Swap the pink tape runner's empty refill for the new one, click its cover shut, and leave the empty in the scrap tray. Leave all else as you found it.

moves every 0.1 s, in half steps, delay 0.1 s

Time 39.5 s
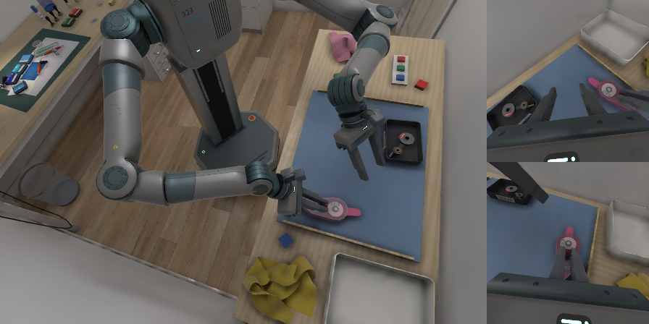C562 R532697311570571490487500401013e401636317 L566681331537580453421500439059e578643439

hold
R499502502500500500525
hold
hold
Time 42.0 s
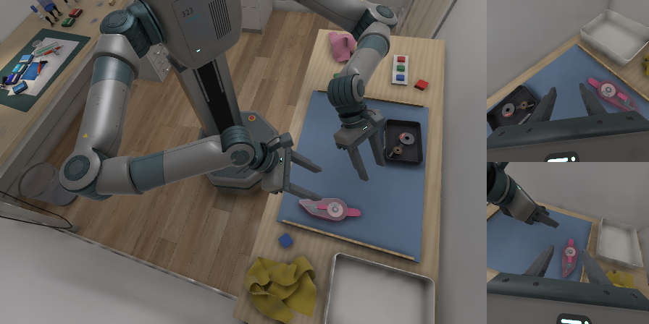C562 R524665318570571491487500401070e392619314 L566681331537580453421500439059e578643439

hold
hold
hold
hold
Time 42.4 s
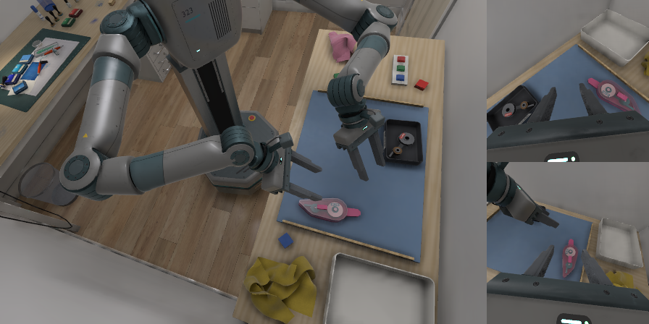C562 R524665317570571491487500401070e392619314 L566681331537580453421500439059e578643439

done
